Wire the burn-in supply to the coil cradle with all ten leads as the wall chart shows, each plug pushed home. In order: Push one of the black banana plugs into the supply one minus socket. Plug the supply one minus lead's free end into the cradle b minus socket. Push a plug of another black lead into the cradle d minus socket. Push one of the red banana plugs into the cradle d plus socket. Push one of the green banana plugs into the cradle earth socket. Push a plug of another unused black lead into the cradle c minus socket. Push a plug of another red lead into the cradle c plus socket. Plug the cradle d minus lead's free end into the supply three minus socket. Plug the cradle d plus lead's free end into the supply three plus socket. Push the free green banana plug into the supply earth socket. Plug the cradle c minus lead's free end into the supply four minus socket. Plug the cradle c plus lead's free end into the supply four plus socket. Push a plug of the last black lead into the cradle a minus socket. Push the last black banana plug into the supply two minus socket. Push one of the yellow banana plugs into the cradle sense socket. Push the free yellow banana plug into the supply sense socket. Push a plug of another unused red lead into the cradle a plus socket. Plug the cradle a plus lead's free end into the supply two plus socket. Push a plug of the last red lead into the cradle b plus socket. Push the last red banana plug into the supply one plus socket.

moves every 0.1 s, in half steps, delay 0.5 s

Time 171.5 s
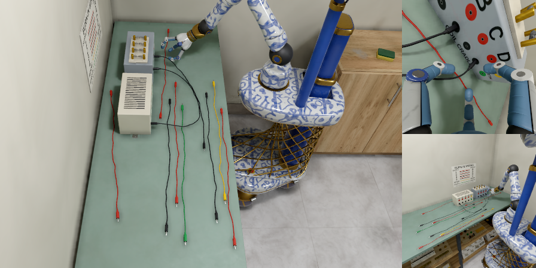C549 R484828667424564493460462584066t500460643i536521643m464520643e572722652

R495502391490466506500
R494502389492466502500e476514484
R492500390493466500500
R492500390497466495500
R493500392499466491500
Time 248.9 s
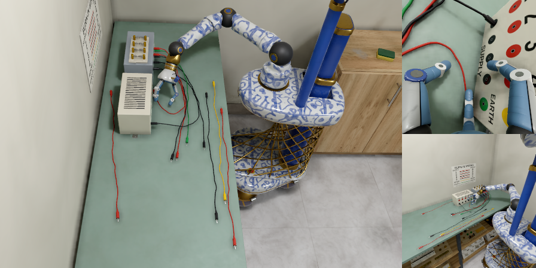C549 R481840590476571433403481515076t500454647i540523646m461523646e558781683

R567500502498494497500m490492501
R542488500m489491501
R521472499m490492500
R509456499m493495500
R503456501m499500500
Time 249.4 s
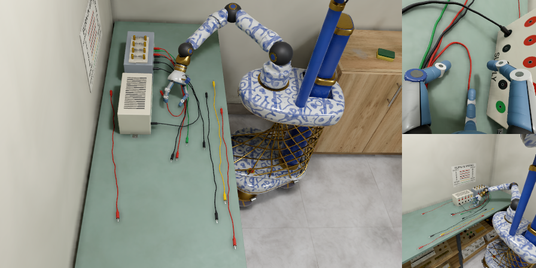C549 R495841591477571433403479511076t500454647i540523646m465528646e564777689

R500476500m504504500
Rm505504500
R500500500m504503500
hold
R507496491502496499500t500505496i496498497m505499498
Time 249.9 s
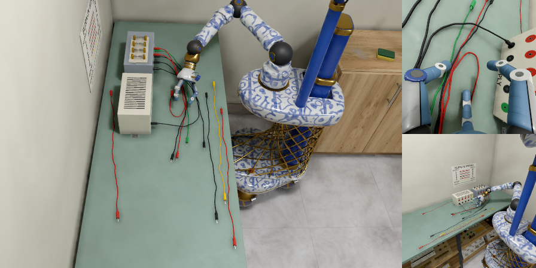C549 R505836591480571432402480509079t500454647i540523646m454519647e570771693

R516486472505490501500t500510492i491495491m509495492e487486487
R528476446508484502500t500512489i489493487m510494489e473474470
R542474423511478503500t500512490i490494490m510494489e463458454
R550480409512474504500t500509494i490494495m510495493e455454441
R554492404513474506500t500505497i491495498m509495496e452460431
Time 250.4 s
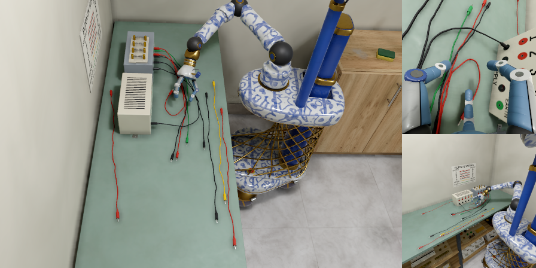C549 R505833591480571432402481508077t500454647i540523646m459523647e570770693

R554504404513474506500i495497499m508495498e449468423
R554514404513474506500t500502499i495497499m505497499e449472416
R553520405511474507500t500505500i496498500m504497500e451478411
R551524406511474507500t500507500m503498500e455484406
R547524416511476507500t500505500e461490409
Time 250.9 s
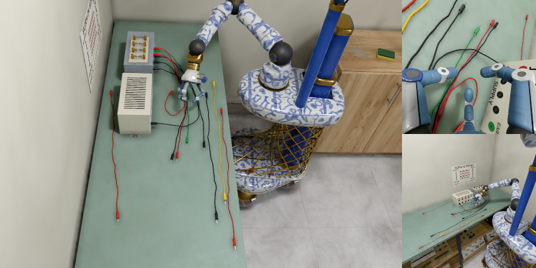C549 R514828576489576435403478491044t500470634i526515633m473515634e563762683

R540522431509480507500t500504500
R529514455505486504500t500501499i496498498m503498498
R513506478t500501500i499500500m501500500
Rt500501499i498499499m502499499
Rt500501500i501501501m499501501
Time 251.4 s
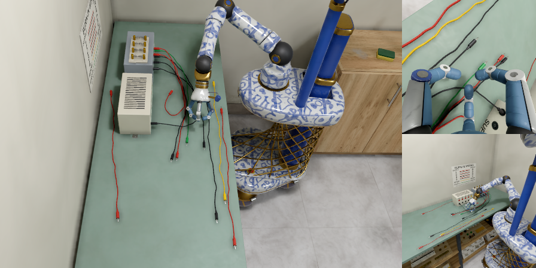C549 R528832550499582443409475466027t500477633i518510633m482510633e549755660

hold
R499510494t500504501i497498501m503499501
R498530480t500501500i498499499m502499499
R497542472499500503500t500503498i495497497m505497497
R497542476t500499500i500499500m500499500
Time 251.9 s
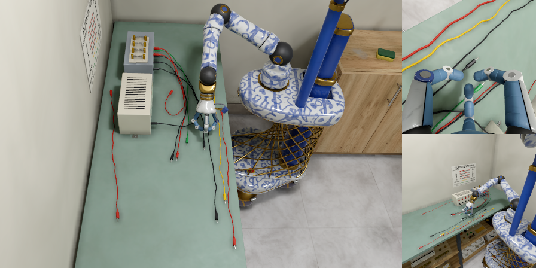C549 R534835539502585447414474455021t500480632i515509632m484509632e545754648

R497536483t500502499i498498499m502499499e488518477
R497530488t500503499i497498499m503499499
R500522493t500501501i500500501m500500501
R501510497t500500501i500500501m500500501
Rt500501500i497499499m502498499
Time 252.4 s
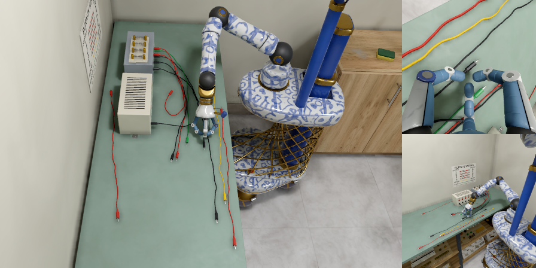C549 R534842535501585447415473455015t500484631i512508631m487507631e543757642

Rt500501501i501501501m501500501
Rt500503501m503498501
Rt500503502
Rt500499501m504498501
Rm504498500
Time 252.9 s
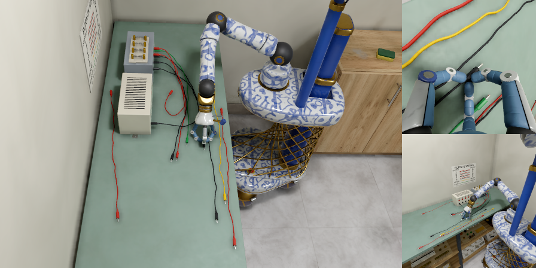C549 R534847533501585447415473455011t500486631i511506631m488507632e541759639

Rt500501499i498499499m502499498
Rt500504498i496497497m504498496
hold
R500502500
Ri498499500m503497497
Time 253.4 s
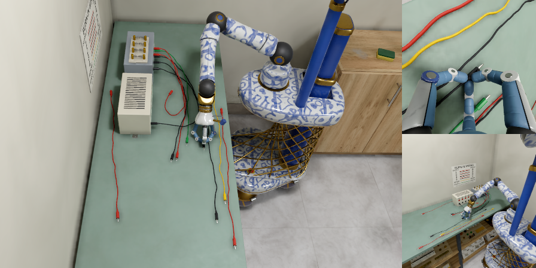C549 R534847533501585447415473455008t500488632i512507632m491505633e541759639

Rt500503499
hold
hold
R500490500
R500478500t500505498i496498499m506495495
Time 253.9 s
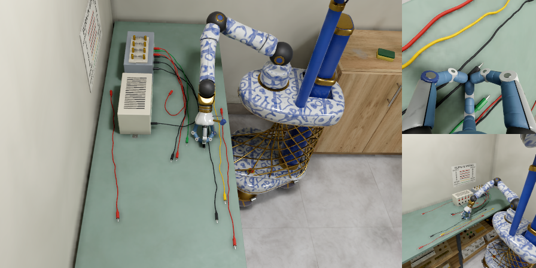C549 R534848533501585447415473455006t500489632i510505630m492506633e541759639

R500462504i497498499
R499452510t500504498i498499499m505496496
R499442514e512482528
R501442513t500504497i498499499m506495495
R501462509t500505497m507494495
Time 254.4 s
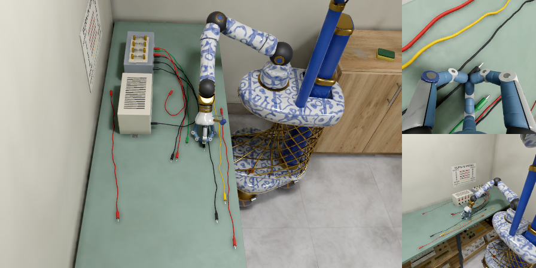C549 R534847533501585447415473455005t500489632i509505630m492506633e541759639

Ri497498499m507494494
Ri498499500m506495495
R500500500t500504498i499500500m505495496
R500494500
R500470500m506495496
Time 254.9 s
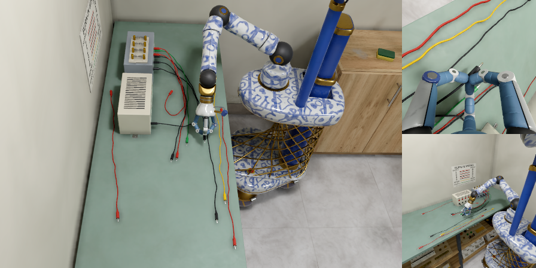C549 R534834536501585447415473456003t500490632i507504629m492506633e544753645

R500442500
R499416505e518478517
R497404511t500505497i498499500m507494495e520478525
R496422524497502499500i497499499m507494494
R495448534495508499500t500506496i496498498m508493493
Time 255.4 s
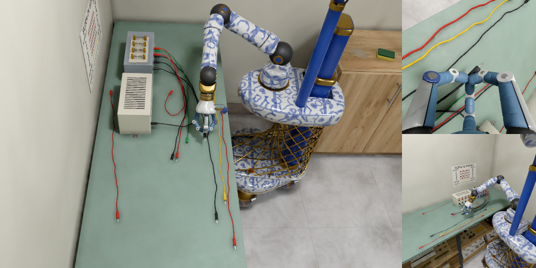C549 R534832536501585447415473455002t500490633i506503629m492506633e545753645

R493472535490520499500
R494488532484530500500t500507496
R494496529482534501500t500505497i499500499m506495495
R494500529481536504500e558446526
R494502529483536506500e571424502
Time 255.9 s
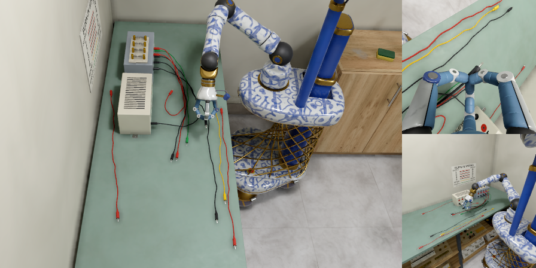C549 R533812538500584446414472456002t500490633i506503630m493506634e550747651

R494502529484536505500i498499499m507494494e592396466
R497504525489530504500t500506496i497498499e600388426
R503510521494524501500i496498498m508493493e616386374
R502506520494522501500e616408355
R494496520493528504500m509493493
